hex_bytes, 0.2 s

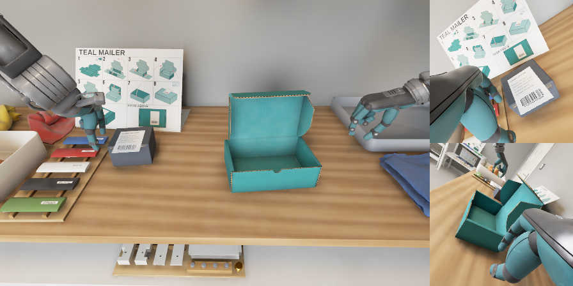R 384 345 555, -25 97 4, -95 -26 18, 14, tips 15 27 124, 15 67 125, 7 43 74, -10 40 66. L -303 333 532, -2 100 6, 14 7 -99, 35, tips 14 -12 124, 15 -81 125, 6 -43 74, -10 -40 66. Base. Camera 471, -1 55 83, 100 1 0

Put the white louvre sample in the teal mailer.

800800800800800800DB08008008008008008008008008008008008005C474682E79F8258C9A2C8008008007FF7EF800800800800800800800800800800
